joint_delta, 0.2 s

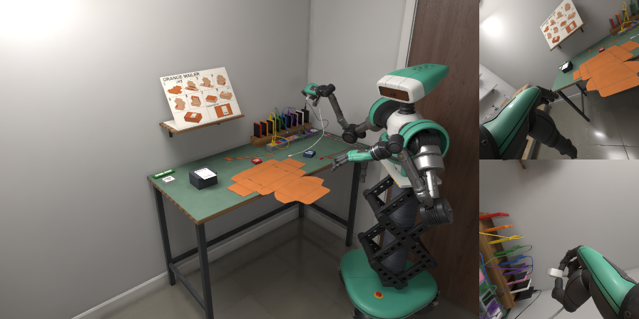R joints 31 40 17 125 -18 -100 -11, 406 -562 1205, -5 -78 -63, 79 -42 45, 3, tips 16 34 106, 19 59 107, 6 46 63, -10 43 56, -22 41 51. L joints 7 48 45 132 85 -96 -6, 370 342 1129, 24 -13 -96, -84 46 -27, 96, tips 15 12 123, 21 -106 124, 4 -106 125, -13 -107 122, -28 -104 102. Torso joints 273. Base. Camera 729 1566 1763, 5 -91 -42, -100 -4 -4

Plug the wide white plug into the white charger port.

R415497570495490498478497t502511494i501489494m500500500r500499500l500500500 B500500500
